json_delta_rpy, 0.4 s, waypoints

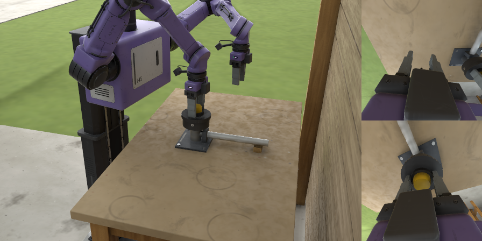R 319 20 987, 0 0 -100, 0 -100 0, 55. L 377 279 1033, 0 0 -100, 0 -100 0, 45. Base. Camera 899 -1123 1583, -44 78 -44, 87 49 0

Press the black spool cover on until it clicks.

{"right": {"position": {"x": -0.7, "y": -0.4, "z": 5.9}, "rotation": {"roll": 0.0, "pitch": 0.3, "yaw": -0.1}, "grip": 0.48}, "left": {"position": {"x": 2.3, "y": 0.6, "z": -0.1}, "rotation": {"roll": 0.0, "pitch": 0.1, "yaw": 0.0}}}
